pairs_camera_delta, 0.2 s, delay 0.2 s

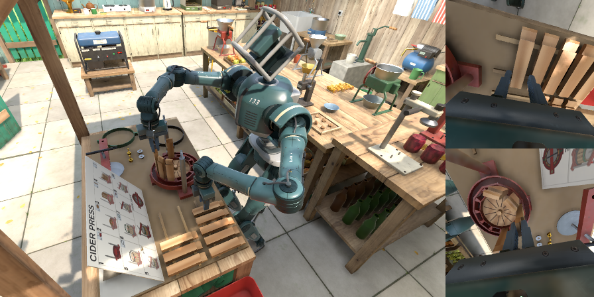R -290 -2 987, -4 77 63, -90 24 -36, 9. L -76 223 940, -5 77 64, 42 60 -68, 35. Base. Camera 846, 5 -77 -64

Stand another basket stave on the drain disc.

R: position x=+0 y=+6 z=+7 rotation rx=+0.0 ry=+0.0 rz=+0.0 grip=-9 | L: position x=-1 y=+22 z=+19 | base forward=+0 left=+0 turn_left=+0.0
